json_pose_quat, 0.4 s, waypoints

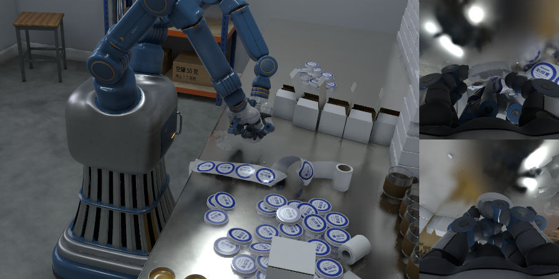R 493 -140 71, 37 38 -85, -90 37 -23, 0, tips 0 5 100, 21 0 106, -19 -4 103. L 493 -128 56, -3 -56 -83, 93 -31 17, 54, tips 0 35 108, 16 -35 110, -15 -48 114. Camera 639 -1519 803, -17 85 -49, 97 23 6
{"right": {"position": [0.493, -0.140, 0.071], "rotation": [0.273, -0.561, 0.780, 0.047], "gripper": 0.000, "thumb": [0.000, 0.005, 0.100], "index": [0.021, 0.000, 0.106], "middle": [-0.019, -0.004, 0.103]}, "left": {"position": [0.493, -0.128, 0.056], "rotation": [0.232, 0.791, 0.538, -0.179], "gripper": 0.054, "thumb": [0.000, 0.035, 0.108], "index": [0.016, -0.035, 0.110], "middle": [-0.015, -0.048, 0.114]}}

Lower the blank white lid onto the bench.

{"right": {"position": [0.495, -0.137, 0.071], "thumb": [0.000, 0.009, 0.096], "index": [0.015, -0.007, 0.098], "middle": [-0.015, -0.008, 0.099]}, "left": {"gripper": 0.038, "thumb": [0.000, 0.028, 0.105], "index": [0.016, -0.027, 0.107]}}
